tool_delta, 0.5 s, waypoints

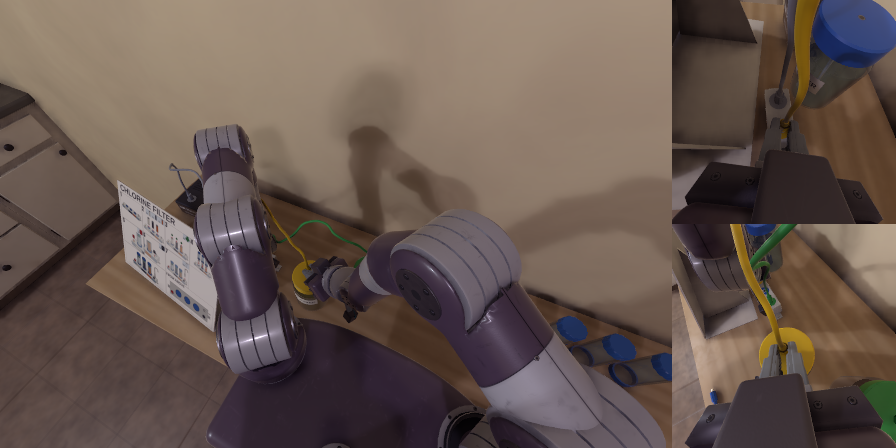R -63 643 308, -49 71 50, 71 0 70, 12. L -309 755 463, -53 71 46, 65 -1 76, 13. Base. Camera 830, 0 81 58, 100 0 0

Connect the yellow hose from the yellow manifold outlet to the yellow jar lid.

R491499507500499500488 L492499506500498500487
